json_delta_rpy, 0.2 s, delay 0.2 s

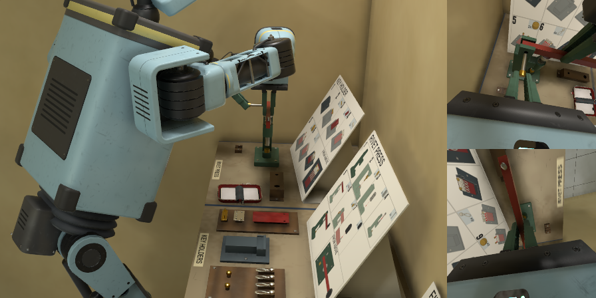R 550 93 184, 0 0 -100, -80 60 0, 12. L 545 211 176, 56 -42 -72, -60 -80 0, 12. Base. Camera -609 -1431 781, 51 78 -35, 84 -54 1

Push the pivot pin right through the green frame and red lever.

{"right": {"position": {"x": -0.2, "y": 0.3, "z": 0.2}, "grip": 0.00}, "left": {"position": {"x": 3.9, "y": -2.9, "z": 0.1}, "grip": 0.00}}
